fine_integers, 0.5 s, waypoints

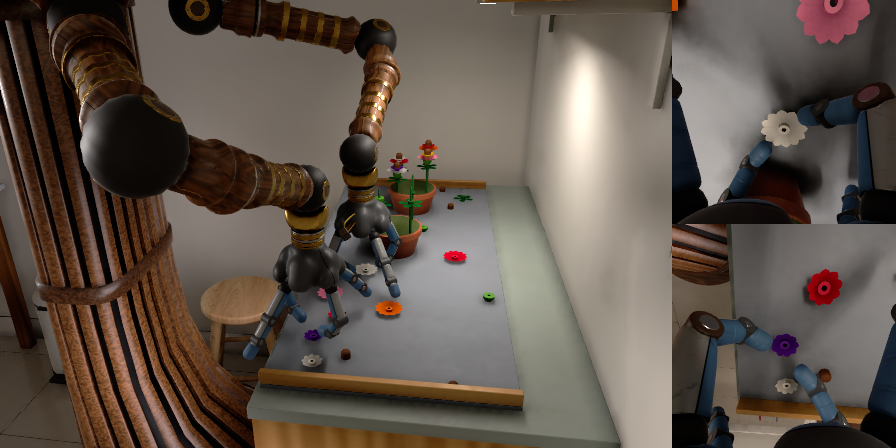R 429 -252 876, -1 0 -100, 78 -63 0, 44, tips 0 -32 163, 146 0 157, 0 32 163, -143 0 160. L 504 20 858, 4 3 -100, -85 -52 -4, 50, tips 0 34 164, 146 0 158, 0 -35 165, -146 0 157. Base. Camera 631 -1174 1511, -15 90 -41, 99 15 -3
42936,-25190,87648,28369,13494,-96,4388,0,-3176,16318,14561,-8,15747,-45,3172,16309,-14345,0,15990,50368,2045,85790,-27017,15205,-271,4998,0,3420,16352,14595,1,15756,22,-3539,16532,-14611,1,15743,0,0,0

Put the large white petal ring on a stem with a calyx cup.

42931,-25194,87647,28368,13493,-99,4407,0,-3171,16325,14569,-8,15738,-45,3198,16227,-14609,0,15738,50322,2024,85603,-27018,15211,-282,4493,0,3417,16644,14496,1,15856,22,-2968,16210,-14511,1,15843,2,-10,-1
